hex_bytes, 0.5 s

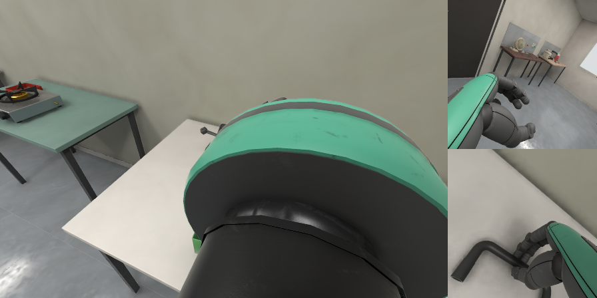R 47 617 733, 0 100 -1, 41 1 91, 11, tips 15 33 125, 23 59 125, 6 59 126, -9 40 58, -20 38 54. L -595 247 -274, -73 37 57, 66 19 72, 31, tips 15 -24 124, 24 -69 125, 6 -70 125, -10 -41 66, -22 -39 60. Base. Head -69 37. Camera 633, 3 62 78, 100 -5 0

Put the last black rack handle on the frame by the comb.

7F780064A800800800FFF800800800800800800800800800800800800800800800800800800800800800AF8800800800800800800800800800800800800800800800800800800800800
